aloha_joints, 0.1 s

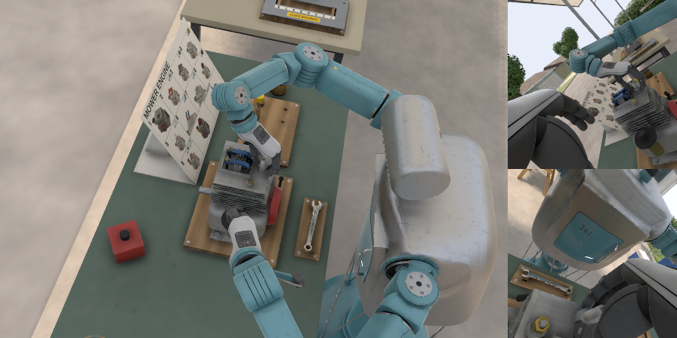R joints 115 22 -83 78 136 -104 -87, 459 -81 1014, 0 0 -100, -90 44 0, 21, tips 15 29 124, 21 64 126, 5 65 125. L joints 106 65 -53 105 123 -73 -20, 479 211 1127, 13 -32 -94, -35 87 -34, 82, tips 15 2 125, 21 -96 126, 4 -96 125. Torso joints 187. Base. Camera 459 779 2169, 1 -59 -81, -99 -14 9
[1.842, 1.132, -0.929, 1.832, 2.146, -1.272, -0.346, 0.86, 0.015, 0.002, 0.125, 0.021, -0.096, 0.126, 0.004, -0.096, 0.125, 2.008, 0.384, -1.446, 1.365, 2.371, -1.813, -1.517, 0.22, 0.015, 0.029, 0.124, 0.021, 0.064, 0.126, 0.005, 0.065, 0.125, 0.187, 0.000, 0.000, 0.000]

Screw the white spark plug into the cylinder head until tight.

[1.842, 1.131, -0.929, 1.831, 2.146, -1.273, -0.346, 0.86, 0.015, 0.002, 0.125, 0.021, -0.096, 0.126, 0.004, -0.096, 0.125, 2.007, 0.402, -1.445, 1.382, 2.371, -1.785, -1.477, 0.15, 0.015, 0.033, 0.125, 0.021, 0.064, 0.125, 0.005, 0.060, 0.125, 0.187, 0.000, 0.000, 0.000]
